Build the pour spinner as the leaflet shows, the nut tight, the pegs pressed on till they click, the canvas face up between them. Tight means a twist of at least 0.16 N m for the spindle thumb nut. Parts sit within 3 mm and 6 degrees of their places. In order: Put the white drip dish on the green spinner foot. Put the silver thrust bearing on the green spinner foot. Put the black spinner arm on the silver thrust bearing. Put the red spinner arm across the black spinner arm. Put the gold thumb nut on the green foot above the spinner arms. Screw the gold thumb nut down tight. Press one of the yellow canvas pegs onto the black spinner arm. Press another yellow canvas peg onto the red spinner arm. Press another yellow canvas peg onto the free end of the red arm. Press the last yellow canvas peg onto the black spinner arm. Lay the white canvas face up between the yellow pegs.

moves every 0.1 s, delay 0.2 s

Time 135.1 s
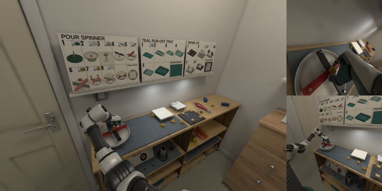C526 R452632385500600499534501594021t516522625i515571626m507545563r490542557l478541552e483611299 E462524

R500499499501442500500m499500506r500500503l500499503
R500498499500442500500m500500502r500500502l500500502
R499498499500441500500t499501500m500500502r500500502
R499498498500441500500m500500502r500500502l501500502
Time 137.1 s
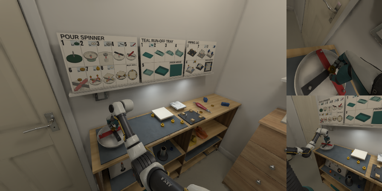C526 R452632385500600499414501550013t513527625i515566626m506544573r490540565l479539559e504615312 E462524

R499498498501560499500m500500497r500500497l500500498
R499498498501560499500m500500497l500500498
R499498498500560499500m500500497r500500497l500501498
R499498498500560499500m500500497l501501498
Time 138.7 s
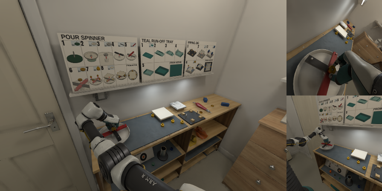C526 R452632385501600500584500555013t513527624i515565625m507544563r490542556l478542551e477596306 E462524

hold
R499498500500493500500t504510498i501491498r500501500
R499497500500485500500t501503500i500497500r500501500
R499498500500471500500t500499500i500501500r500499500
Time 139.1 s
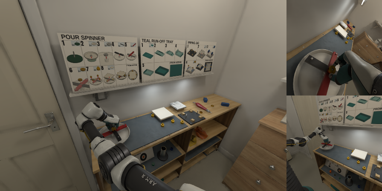C526 R452632385500600500583500555013t514527624i515565625m507544563r490542556l478542551e477596306 E462524

R499498500500460500500t499497500i500503500r500499500
R500499499500451500500t500496499i500503499
R500498499500446500500t500497500
R501498499500443500500i500502500m500499503r500499502l500499502
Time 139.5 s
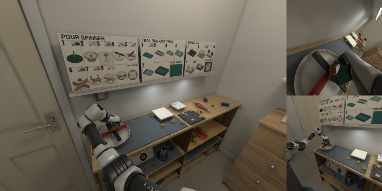C526 R452632385500600499555500584017t514524624i515568626m507544563r490542556l478542551e480606301 E462524

R500497499501442500500t501500500m500500506r500499506l500499503
R500498499501442500500m500500506l501498506
R499498498500442500500m500500506l500500504
R499499498499442500500m500500502r500500502l500500502
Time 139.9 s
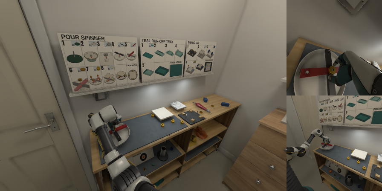C526 R452632385501600500483500599020t514522624i515571626m507544567r490540560l478541553e489618298 E462524

R499498498499442500500m500500502r500500502l500500502
R500498499499442501500m500500502r500500502
R500497499499442501500r500500502
R500498498499448501500m499500502r500500502l500500502
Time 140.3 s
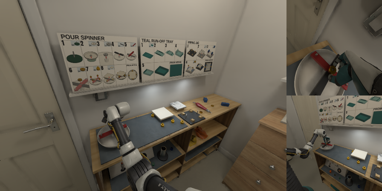C526 R452632385502600501419501559020t514523624i515571626m507544571r490540563l478540557e500619306 E462524

R499497498499459501500m499500502r500500502
R500498498499474501500l501500501
R500497498l501499501
R501498498500497500500m500500501
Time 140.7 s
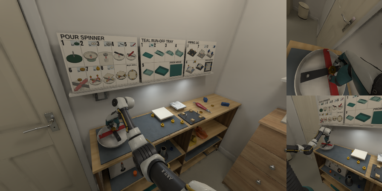C526 R451632385500600500400500497019t514523624i515571626m506543573r490540566l478540559e505607319 E462524

hold
hold
R499498498500501500500t500504501i500494500
R499499498499505500500
R499499498499516500500t500505500i500494500
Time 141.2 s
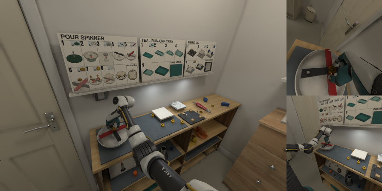C526 R452632385500600500400500494019t514523624i515571626m506543574r490540566l479539560e505606319 E462524

R500499499500528500500t500501500i500496500
R500499498500535500500t501508498i501492498m500500499r500500499l500500499
R500498498501537500500t502514496i502486495m500500497r500500497l500500497
R500498499501536499500t503520495i503482494l501500497
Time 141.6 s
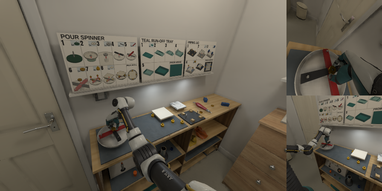C526 R451632385500600499402500519015t514525625i515566626m506543574r490540566l479539560e505613314 E462524

R500498499500536499500m500500497r500500497
R500498499500537500500m500500497r500500497l501501497
R500498498501538500500t504518495m500500497
R500498498501537499500m500500497r500500497
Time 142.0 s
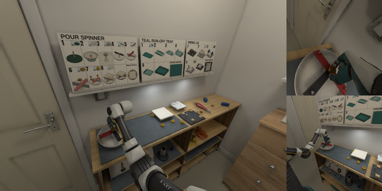C526 R452632385500600499422501563012t514527625i516565625m506543571r490540563l479539557e501619307 E462524

R499498499500537499500m500500497r500500497l500500498
R499498499500537499500
R499498498500537499500m500500497r500501497l500500498
R500498498501537499500
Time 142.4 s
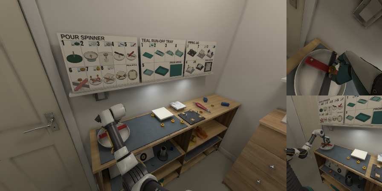C526 R452632385500600499456501590012t514527625i516565626m506543567r490540560l479540554e495620301 E462524

R500498499500537499500
R499498499500536499500m500501498r500501499l500501499
R499498499500537500500
R500498499501537500500
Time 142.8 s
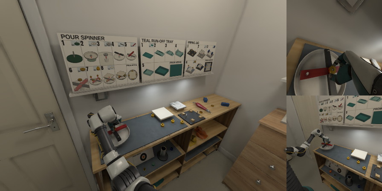C526 R452632385500600500504500600012t514527625i516565625m506543565r490541557l479540552e488617298 E462524

R500498498500537499500t505518495m500501499r499501499l500501499
R499498498500537499500
R499497499500536499500
R500497499500530500500
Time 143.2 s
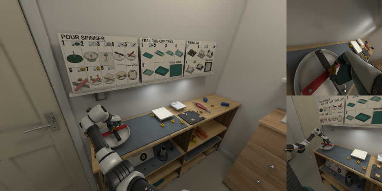C526 R452632385500600500550500586013t514527625i516565625m506545563r490542556l478541551e482609300 E462524

R500497499500523500500
R500498499500513500500
hold
hold
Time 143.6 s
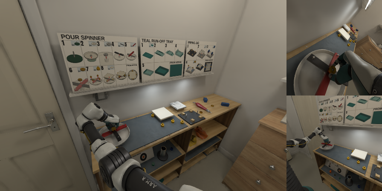C526 R452632385500600500580500560013t515527625i516565626m506545562r490542556l478542551e478598305 E462524

hold
R500497499499494500500t502509498i501491498
R500497499499485500500t499500500i500499500
R500498499499471500500t500498500i500502500
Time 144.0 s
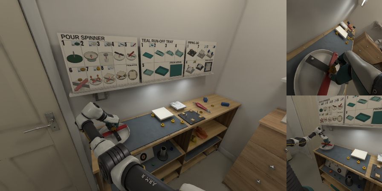C526 R452632385501600500582499557014t515527625i516566626m506545562r490542556l478542551e477596305 E462524

R500498499500460501500t500496500i501504500
R500499498500451500500t500496500i501504500
R500498499500447500500
R500498499500444500500t500499500i499501500m500499504r500500503l500499503
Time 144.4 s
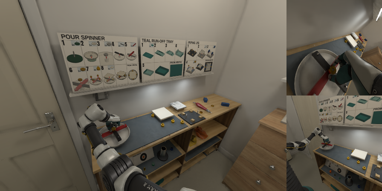C526 R452632385500600499554501584018t515524625i516569626m506545562r490542556l478542551e481606301 E462524

R500498499500442500500m500498507r500499504
R500499499500441500500m500499508r500498507l501498506
R500498499500442501500m500499507l501499504
R500498499500442501500m500500505r500500504l500500503
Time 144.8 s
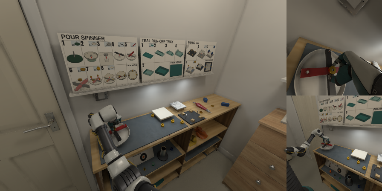C526 R452632385501600499483501598020t514522625i515571626m506544568r490542559l478541553e489618298 E462524

R499498498500442501500m500500502r500500502l500500502
R499498498499442500500m500501502r500500502
R499498498499442500500t501501500r500500502
R500498498499449501500r500500502l501500501
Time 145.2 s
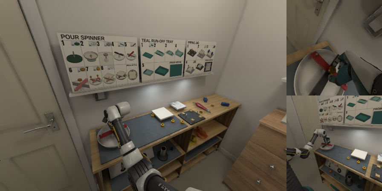C526 R451632385501600500419500558020t514522625i515571626m506543573r490541564l478540558e501619307 E462524

R500498498499460501500
R500498498499474501500
R500497498l500499501
hold
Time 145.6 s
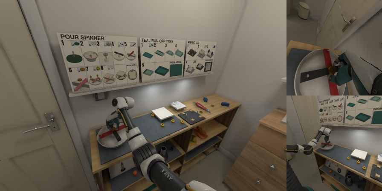C526 R451632385501600500400501500020t515523625i515571626m506544574r490540566l479540559e505609317 E462524

hold
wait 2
Rt500502500i500497500
R500499499500501500500t500506500i500493500
R500499498500504500500
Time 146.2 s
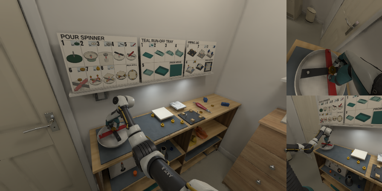C526 R451632385500600500400500494020t515523625i515571626m506544574r490540566l478539560e504606319 E462524

R500499498500516500500t500501500i500493500
R500499498500528500500t500505498i500494498
R500499499500536500500t501512497i501488496m500500498r500500498l501501498
R500499499500537500500t502519495i502483494m500500497r500500497
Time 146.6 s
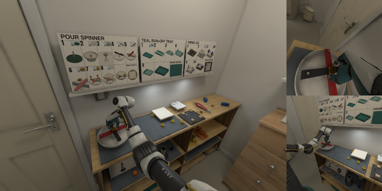C526 R451632385500600500400500501015t515525625i515567626m506544574r490540566l478539560e505608318 E462524

R500498499500537500500t503519495i503482494l501501497
R500498498500537499500m500500497r500500497l501500497
R500498499501537499500m500500497r500500497
R500498499501537499500m500500497l500500498
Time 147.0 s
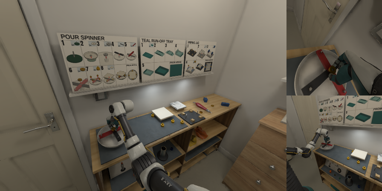C526 R452632385500600499412500547013t514526624i515565625m506544572r490540564l479540558e504617311 E462524

R500498498501537500500m500500497r500500497l500500498
R500498498500537500500
R500498498500537499500m500500497r500501497l500501498
R499498499500537499500
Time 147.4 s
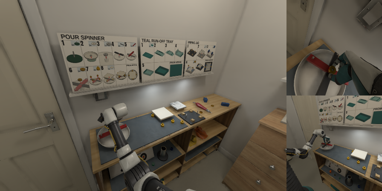C526 R452632385500600500445500584013t515526624i515565625m507544568r490540561l479540555e497620303 E462524

R499498498500537499500m500500497r500501498l500501498
R500498498500537499500
R500498498500537499500m500501498r500501498l500501498
R499498499500537499500
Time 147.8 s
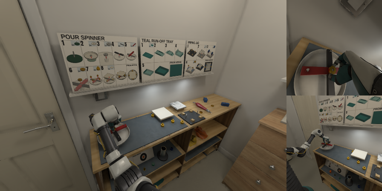C526 R452632385500600500491500600013t515526624i515565625m507544565r490541558l478541552e490618298 E462524

R499498499500537500500
R500498498500537500500
R500498498500537500500
R500498498500536499500
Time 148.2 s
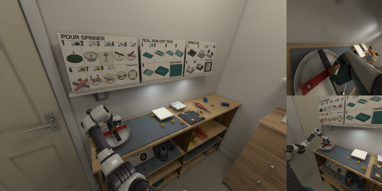C526 R452632385500600499545501589014t514527624i515565625m507545563r490542556l478542551e482609300 E462524

R500498498500531499500
R500498498500523500500
R500498499500513501500t507518495m500500499r500501500
hold
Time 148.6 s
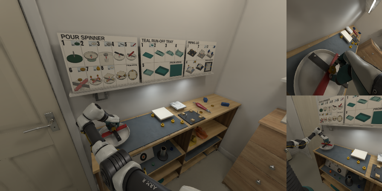C526 R452632385501600500579500562013t512527624i515565625m507545563r490542556l478542551e478597305 E462524

hold
hold
R499497499500493500500t505509498i501491498
R499497499501484500500t499500500i500499500
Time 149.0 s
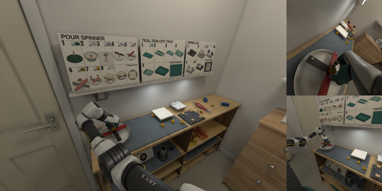C526 R452632385500600500583500555013t511527624i515565625m507545562r490543556l478542551e477596306 E462524

R499498499501470500500t500498500i500502500
R499498498501459500500t500496500i501504500
R500498498500451500500i500503500
R500498498500445500500
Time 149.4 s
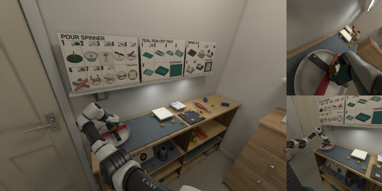C526 R452632385500600500571500570016t511525624i515567626m507545562r490543556l478542551e479602303 E462524

R501498499500440500500i500501500m500500501r500499501l500500501
R500499499501436500500t502500500m500499505r500498503l500499503
R500498499501439500500t503500500m500498507r500498506l501497504
R499498499501449500500m500498507r500500505l500499504
